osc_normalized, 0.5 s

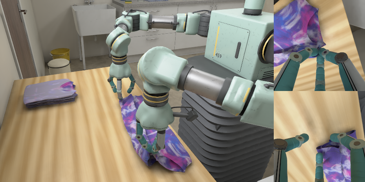R 496 -167 41, -3 -7 -100, -58 82 -4, 54, tips 0 -35 146, 30 18 147, -30 18 146. L 532 240 90, 0 0 -100, 0 100 0, 0, tips 0 6 148, 8 -7 147, -7 0 146. Base. Camera 731 632 509, -31 -82 -49, -93 36 0

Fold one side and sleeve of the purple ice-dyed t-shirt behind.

[-0.001, -0.002, -0.065, 0.000, 0.000, 0.000, 0.24, 0.000, 0.000, 0.000, 0.000, 0.000, 0.000, 0.000, 0.000, 0.000, 0.010, -0.008, -0.001, 0.000, 0.000, 0.000, 0.65, 0.000, 0.000, 0.000, 0.000, 0.000, 0.000, 0.000, 0.000, 0.000, 0.000, 0.000, 0.000]
